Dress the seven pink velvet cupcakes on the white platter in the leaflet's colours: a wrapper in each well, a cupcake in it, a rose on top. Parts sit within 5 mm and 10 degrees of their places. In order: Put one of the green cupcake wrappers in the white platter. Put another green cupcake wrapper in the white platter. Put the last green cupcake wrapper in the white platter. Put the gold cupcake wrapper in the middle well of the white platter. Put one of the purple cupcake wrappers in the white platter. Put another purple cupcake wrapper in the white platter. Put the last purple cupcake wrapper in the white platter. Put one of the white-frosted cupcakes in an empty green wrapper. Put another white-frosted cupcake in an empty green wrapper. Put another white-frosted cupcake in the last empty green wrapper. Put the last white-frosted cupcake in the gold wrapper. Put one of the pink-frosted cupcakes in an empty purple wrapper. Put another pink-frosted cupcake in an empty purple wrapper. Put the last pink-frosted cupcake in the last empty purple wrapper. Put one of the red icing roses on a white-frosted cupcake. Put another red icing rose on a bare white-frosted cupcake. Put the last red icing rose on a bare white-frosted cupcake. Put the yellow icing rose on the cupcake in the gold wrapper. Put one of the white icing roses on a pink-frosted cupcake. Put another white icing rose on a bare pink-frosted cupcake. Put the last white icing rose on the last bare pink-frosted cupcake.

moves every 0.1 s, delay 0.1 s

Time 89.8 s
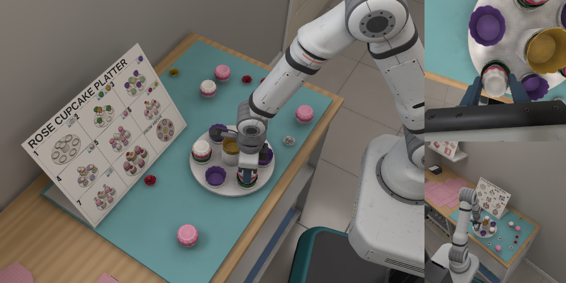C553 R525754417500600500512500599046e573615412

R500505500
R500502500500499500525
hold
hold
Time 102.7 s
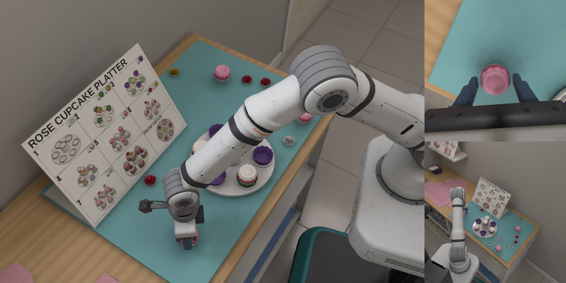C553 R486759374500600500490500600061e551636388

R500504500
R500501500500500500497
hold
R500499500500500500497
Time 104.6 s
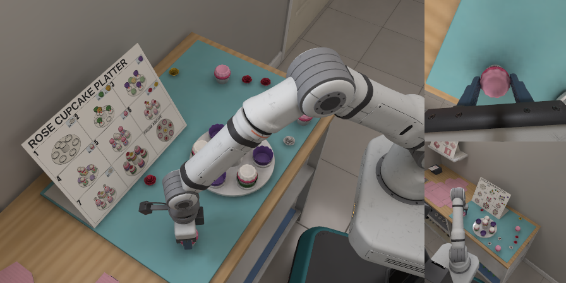C553 R486761374500600500490500600051e550637388

R500500500500500500497
R500500500500500501496
R500500500500500501509
R501500500500500500497
R500499500500500500496
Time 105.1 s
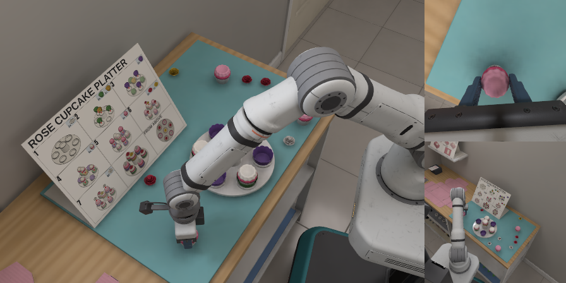C553 R486761374500600500490500600047e551637388

R500493500500500500509
R501486501500500500497
R504479509
R507475518
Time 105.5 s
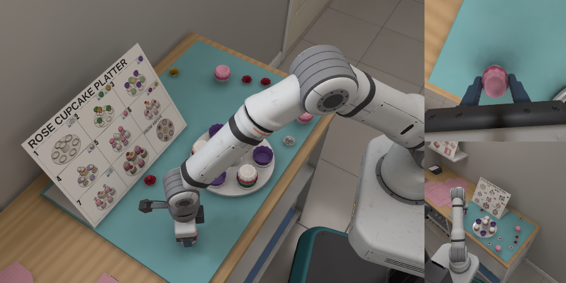C553 R486758374500600500490500600046e552635388

R511472529500500500496
R513471537500500499509
R515476542500500499497
R516483545500500500496
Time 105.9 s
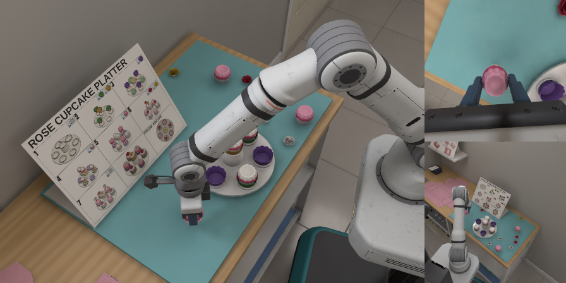C553 R490746386500600500490500600046e559626396

R518492546500500500509
R520500545
R520507543
R519510539
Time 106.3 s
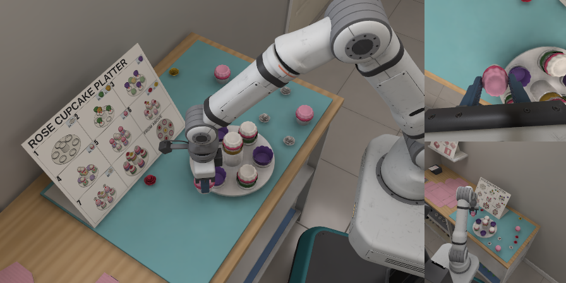C553 R498742405500600500490500600046e565620405

R515509528
R509507516
R504504507
hold
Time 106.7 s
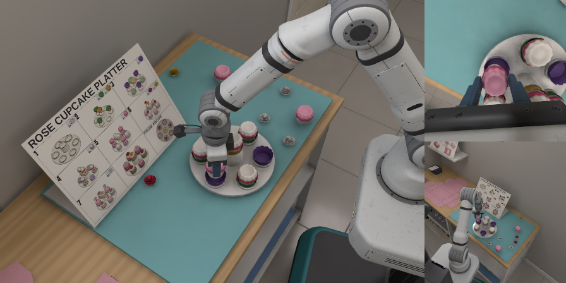C553 R504746418500600500490500600046e567619412

hold
hold
R499506500
R498513500
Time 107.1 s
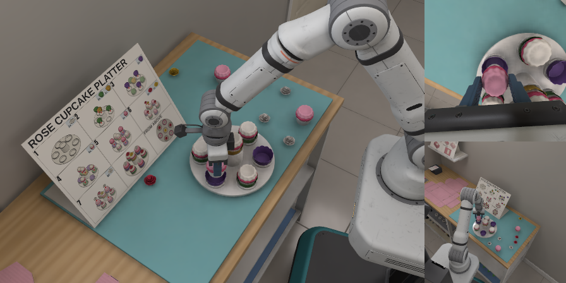C553 R504747419500600500490500600046e566620412

R498516500
R499515499
R500512499
R501509500
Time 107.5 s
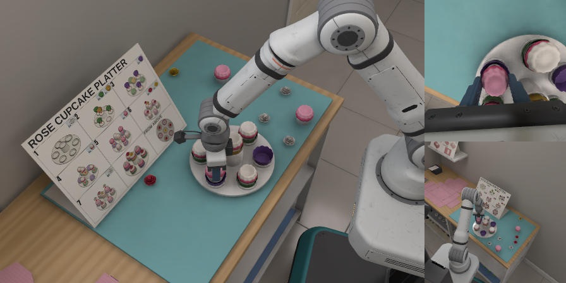C553 R504754419500600500490500600046e562623412

hold
R500501500500500500525
hold
hold
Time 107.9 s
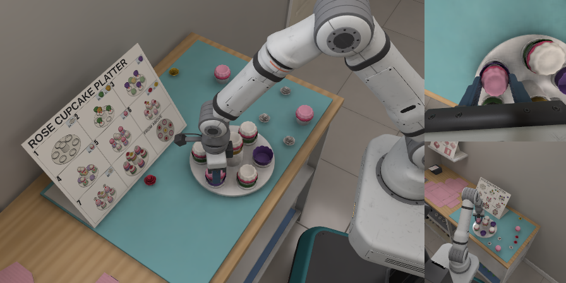C553 R504756419500600500490500600052e561624412

hold
R501500500
hold
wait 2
R500493500
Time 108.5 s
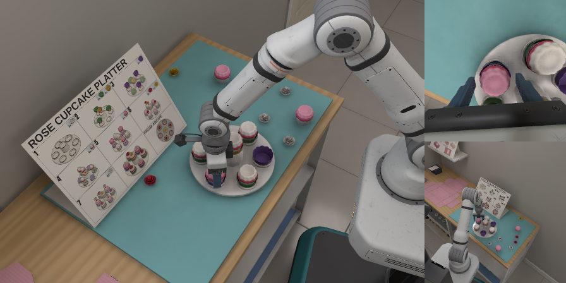C553 R504756419500600500490500600071e561624412

R500485501
R499479503
R498478508
R496479521
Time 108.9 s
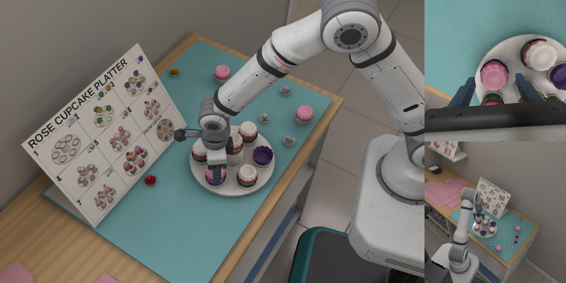C553 R504750419500600500490500600071e564621412

R494481535
R494484545500501500500
R495487549500502500500
R498491551500503500500
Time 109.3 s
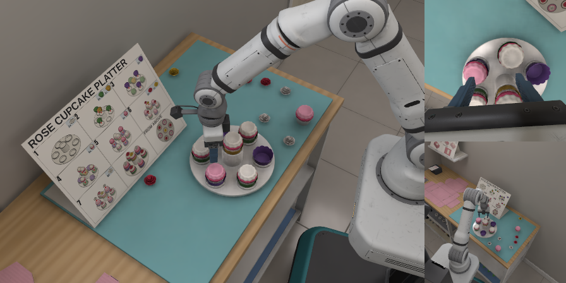C553 R501742432500600500491500600071e567620418

R500494552500504500500
R503497552500504499500
R504500552501504500500
R506502552501504500500
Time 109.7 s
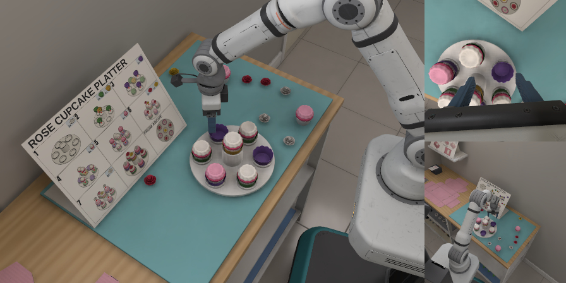C553 R501739455500600499496501600071e568622429

R507504552500504500500
R507506552500504500500
R508508551501504500500
R508510551501504500500
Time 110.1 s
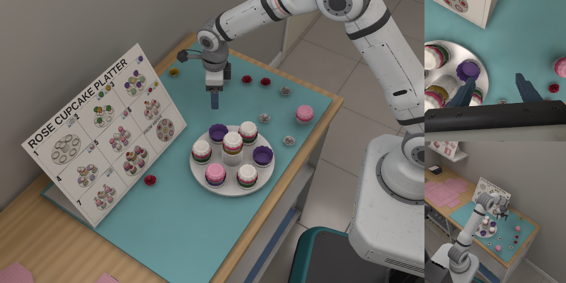C553 R504741478500600499502501600071e568626441

R508511550500504500500
R508512550500504500500
R508513550501503500500
R507513548501502500500
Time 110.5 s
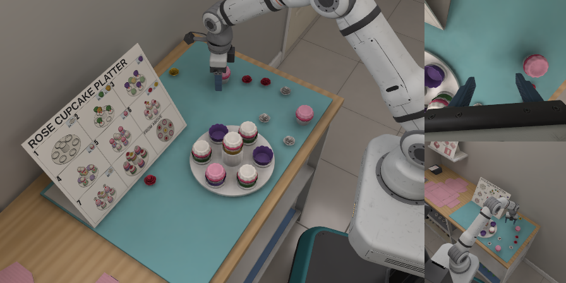C553 R507745500500600499508501600071e567634453

R505513544501502500500
R503512532
R502509519500501500500
R501504509
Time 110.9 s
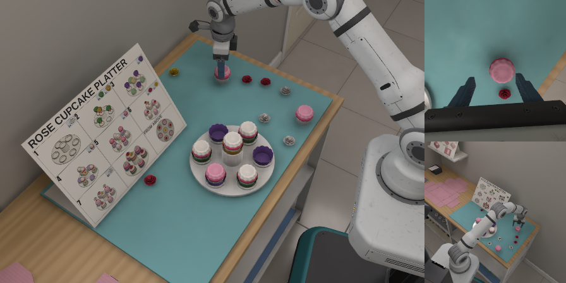C553 R509751518500600500510500599071e566644463

hold
hold
hold
hold
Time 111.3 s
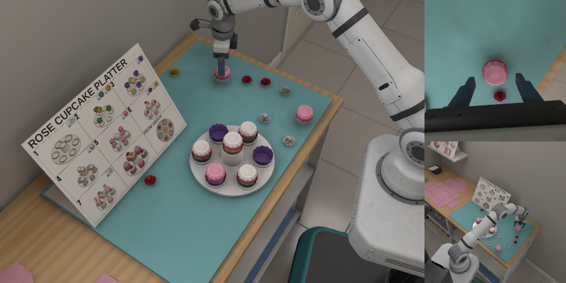C553 R509752520500600499511500599071e566646465

R500505500500500500497
R499511500500500500496
R499515500
R499514501501500500497
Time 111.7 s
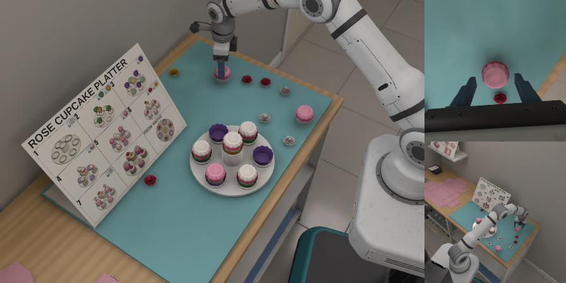C553 R509755520500600499511501599067e566647465

R499512500
R500510500500500500497
R500507500
R500503500500500500497
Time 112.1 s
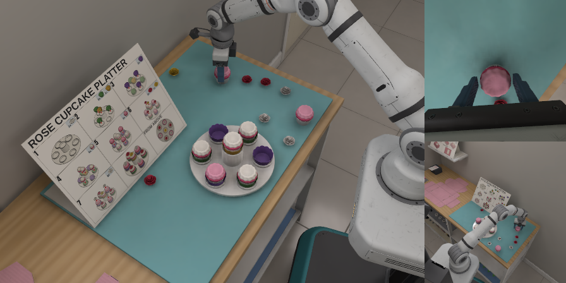C553 R509760521500600500511500599061e564651467

hold
R500500500500500500497
hold
R500500500500500500497
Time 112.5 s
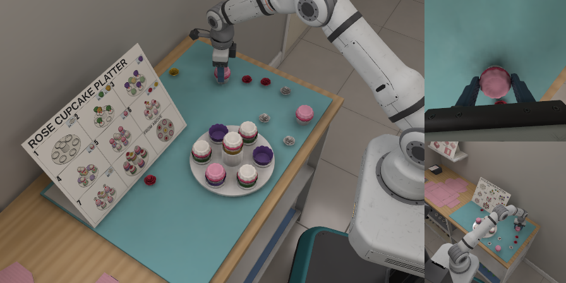C553 R508761521500600500511500599055e564651467

hold
hold
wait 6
R500499500500500501497
R500499500500500501496
